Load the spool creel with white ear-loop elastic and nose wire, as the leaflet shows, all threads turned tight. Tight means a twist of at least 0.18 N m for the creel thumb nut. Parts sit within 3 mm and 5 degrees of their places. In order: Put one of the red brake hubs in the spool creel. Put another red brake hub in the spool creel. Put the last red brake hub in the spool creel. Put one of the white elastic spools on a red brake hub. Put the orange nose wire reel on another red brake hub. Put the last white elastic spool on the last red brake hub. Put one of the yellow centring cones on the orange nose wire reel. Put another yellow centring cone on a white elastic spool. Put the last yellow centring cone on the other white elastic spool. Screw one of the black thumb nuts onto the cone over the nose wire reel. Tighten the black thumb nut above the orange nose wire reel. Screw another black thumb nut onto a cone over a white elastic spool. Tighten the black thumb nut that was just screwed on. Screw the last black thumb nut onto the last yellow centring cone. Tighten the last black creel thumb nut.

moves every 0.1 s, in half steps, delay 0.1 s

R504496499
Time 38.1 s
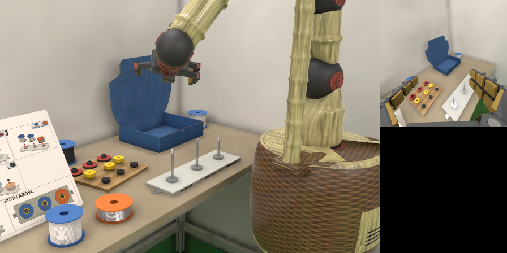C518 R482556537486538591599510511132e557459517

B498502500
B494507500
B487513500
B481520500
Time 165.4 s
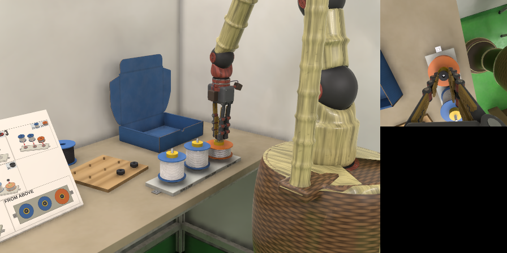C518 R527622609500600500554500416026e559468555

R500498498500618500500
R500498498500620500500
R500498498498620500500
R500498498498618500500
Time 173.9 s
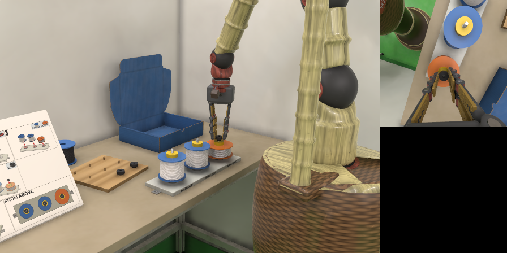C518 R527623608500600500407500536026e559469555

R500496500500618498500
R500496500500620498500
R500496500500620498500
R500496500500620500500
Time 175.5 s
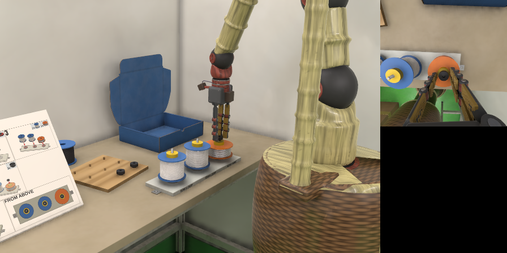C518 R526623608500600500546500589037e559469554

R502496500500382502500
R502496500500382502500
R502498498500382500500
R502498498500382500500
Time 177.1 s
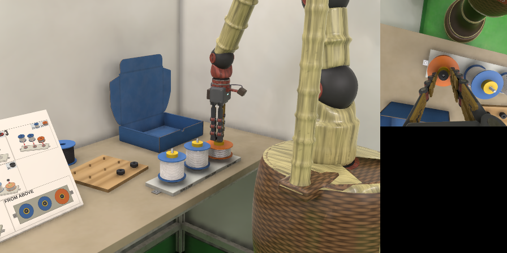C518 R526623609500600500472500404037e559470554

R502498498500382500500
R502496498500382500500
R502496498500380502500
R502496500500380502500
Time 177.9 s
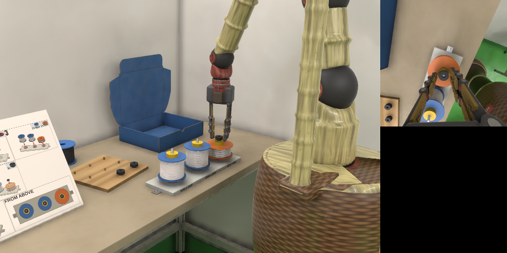C518 R526623609500600499598500482037e559470554

R502496498500470500500
hold
R502498498500500500478
Re489492515
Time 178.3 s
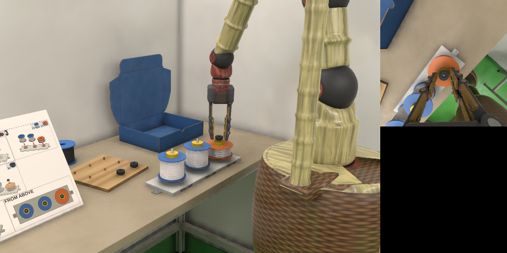C518 R526623608500600499600500504037e559470554

Re491492514
hold
hold
hold
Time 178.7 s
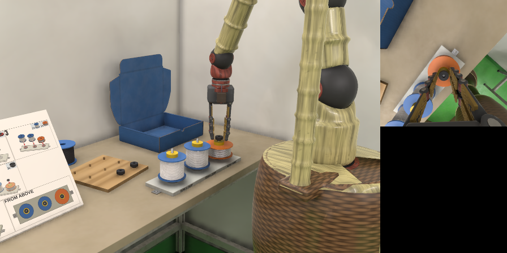C518 R526623609500600499600500504032e559469555

hold
hold
hold
hold
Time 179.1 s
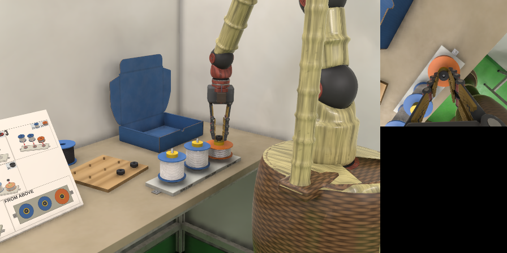C518 R526623608500600499600500504026e559469555

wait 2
R502496500500546500500
R502496500500594500500
R502496500502618500500
R502496500500618498500
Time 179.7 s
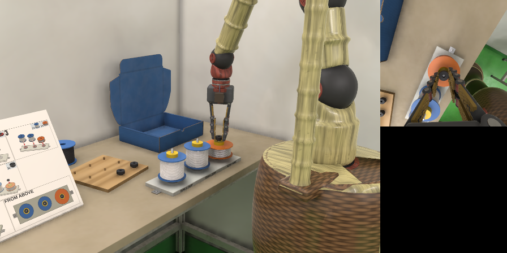C518 R526623609500600499596500473026e559469555

R502496500500618498500
R502496500500618498500
R502496498500618498500
R502496498500620500500
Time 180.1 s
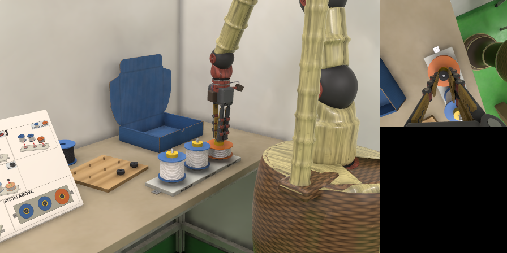C518 R526623609500600500545500411026e559469555

R502496498500620500500
R502496498498620500500
R502496498498618500500
R500496498498618498500
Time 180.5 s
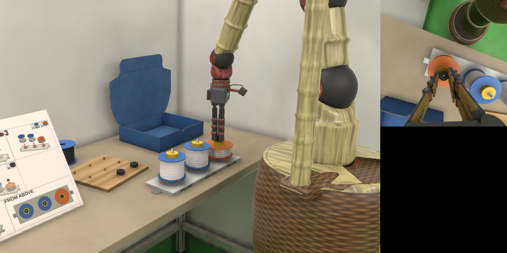C518 R527623609500600500464500407026e559469555

R500496498498618500500
R500496498500620500500
R500496498500620500500
R500496498500620500500
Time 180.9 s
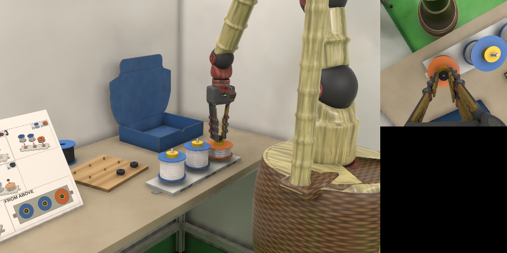C518 R527623609500600500407500464026e559469555

R500496498500618500500
R500496498500618500500
R500496498500620498500
R500496498500620498500
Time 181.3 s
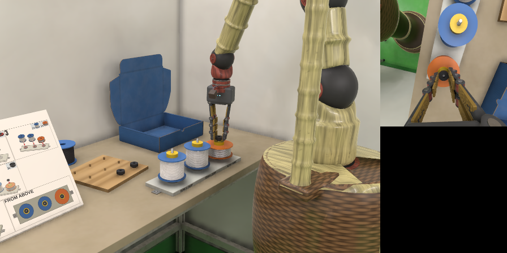C518 R527623609500600500411500545026e559469555

R500496500500618498500
R500496500500618500500
R500496500500620500500
R500496500500620500500
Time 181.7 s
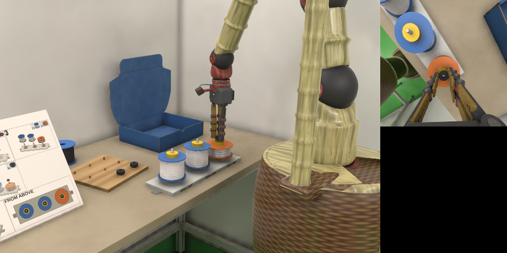C518 R527623608500600500474500597026e559469555

R500496500500620500500
R500496500500612500511
R500496500500572500500
hold
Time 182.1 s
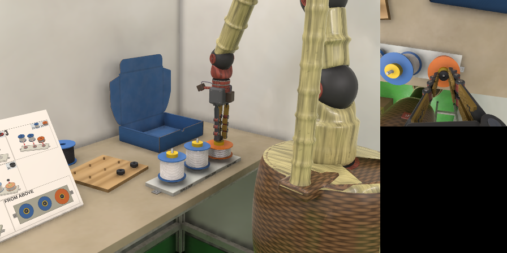C518 R527623608500600500554500584026e559469555

R500496500500504500500
hold
hold
R503498497500492500500
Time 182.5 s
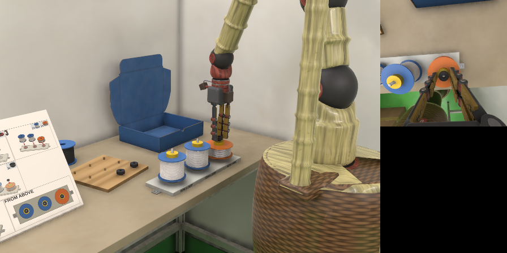C518 R526623609500600500564500577037e559469555

R503498497500454500500
R502498498500412500500
R502496500500386500500
R502496500500382502500
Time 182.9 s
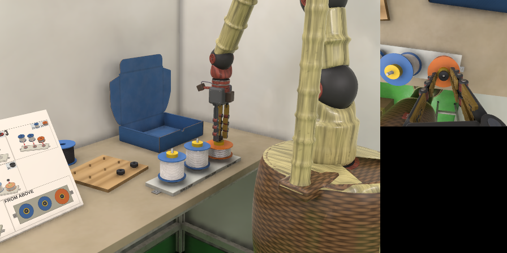C518 R526623609500600500538500593037e559469555

R502496500500382502500
R502498498500382500500
R502498498500380500500
R502498498500380500500
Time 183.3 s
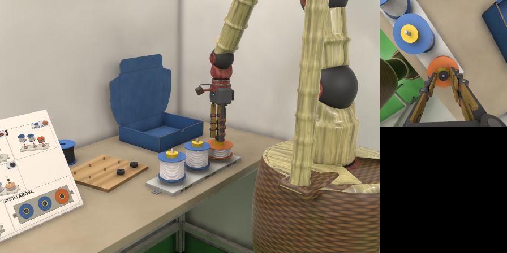C518 R526623609500600500457500590037e559469555

R502496500500382502500
R502496500500382502500
R502496500500382500500
R502498500500380500500
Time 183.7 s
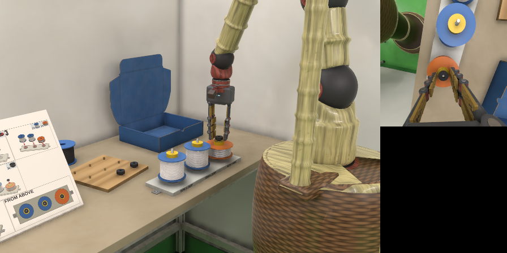C518 R526623608499600500404499528037e559469555

R502498500500380500500
R502498500500382500500
R502496500500382502500
R502496498500382502500
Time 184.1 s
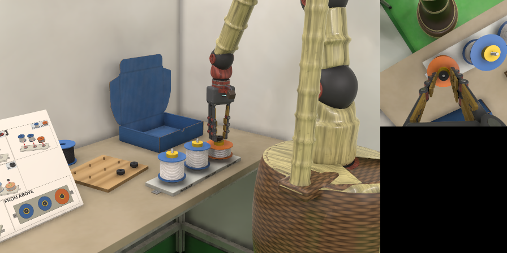C518 R526623609500600500415500447037e559470555

R502496498500382502500
R500496498500380500500
R500496500500380500500
R502498500500382502500
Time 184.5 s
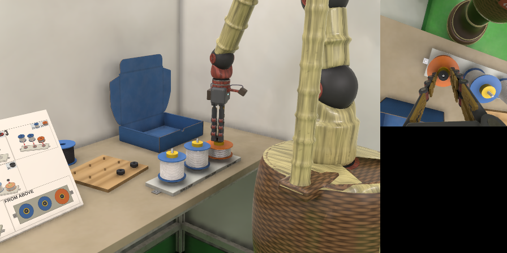C518 R526623608500600500482500402037e559470555

R502498500500382502500
R502498500502382502500
R502496500502382502500
R502496498500382500500
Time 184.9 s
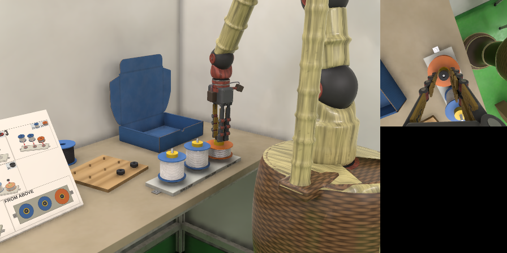C518 R526623609500600500561500421037e559470555

R502496498500380500500
R502498500500388502500
R502498500500428502500
R502496500500472500500
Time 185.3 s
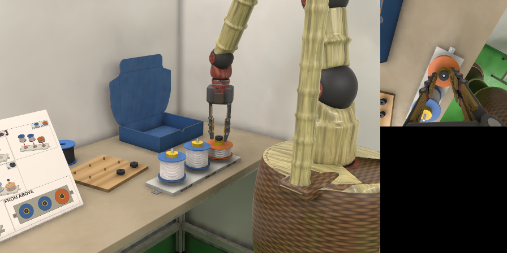C518 R526623609500600500600500491037e559470554

hold
R502498498500500500478
R502498498
hold
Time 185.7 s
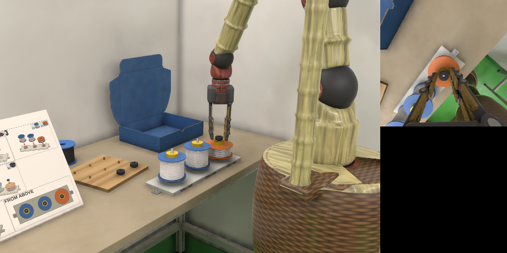C518 R526623609500600500600500504037e559470554

hold
hold
hold
hold
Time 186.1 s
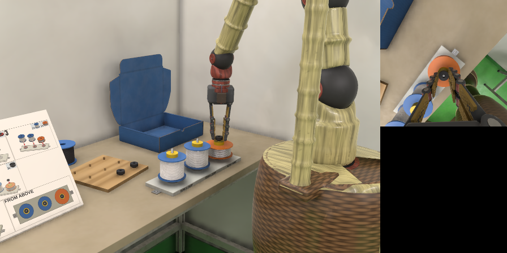C518 R526623609500600500600500504027e559470554

hold
hold
hold
R502496500500546500500
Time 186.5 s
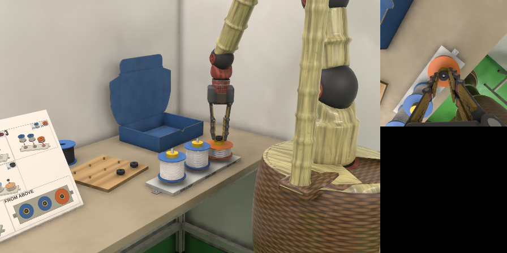C518 R526623609500600500600500504026e559470554

R502496500500594500500
R502496500500618500500
R502496500500618498500
R500498500500618498500
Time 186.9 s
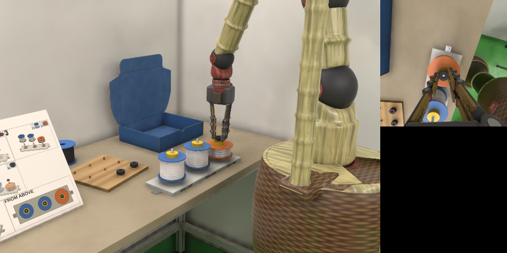C518 R526623609499600500589500454026e559470554

R500498500500618498500
R502498498500618498500
R502498498500620500500
R502498498498620500500
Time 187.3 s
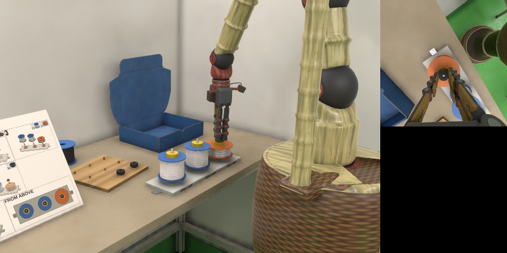C518 R526623609500600500526500403026e559470554

R502498498498620500500
R502498498500618500500
R500498498500618500500
R500498498498618500500
